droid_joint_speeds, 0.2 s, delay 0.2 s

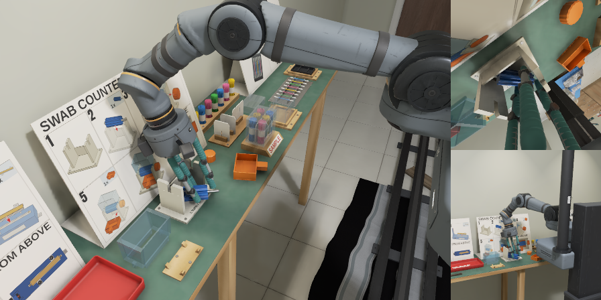R joints -4 -5 74 57 -28 81 -22, 603 51 39, -31 -13 -94, 19 -98 7, 42. Torso joints 819. Camera 250 584 636, 37 -70 -61, -89 -46 -1

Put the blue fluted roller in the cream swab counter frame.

[0.03, -0.06, -0.32, 0.61, 0.13, -0.37, 0.19, 0.78, 0.000]
